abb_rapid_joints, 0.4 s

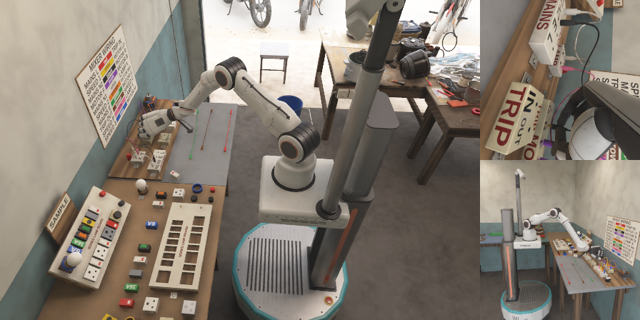R joints 37 60 81 -57 -50 -13, 800 -368 63, 70 -45 -55, 56 83 3, 0, tips 23 56 154, 26 80 157, 9 64 89, -15 61 79, -31 59 72. Torso joints 584. Base. Camera 186 869 1132, 7 -70 -71, -100 -9 0
MoveAbsJ [36.7,60.1,80.8,-56.9,-50.3,-12.9], vmax, fine, tool0;
g_MoveTo 0.0;
Set_thumb [22.8,55.5,154.3];
Set_index [26.5,79.7,156.7];
Set_middle [9.4,64.3,89.3];
Set_ring [-14.6,61.5,79.0];
Set_little [-31.4,59.3,71.7];
Set_torso [583.8];
Set_base [0.0,0.0,0.0];

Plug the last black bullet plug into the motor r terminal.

MoveAbsJ [36.8,61.1,80.4,-56.5,-50.5,-13.4], vmax, fine, tool0;
Set_thumb [28.7,84.6,136.3];
Set_index [32.2,51.7,137.7];
Set_middle [9.4,64.3,89.4];
Set_ring [-14.1,61.1,79.2];
Set_little [-30.3,59.3,72.7];
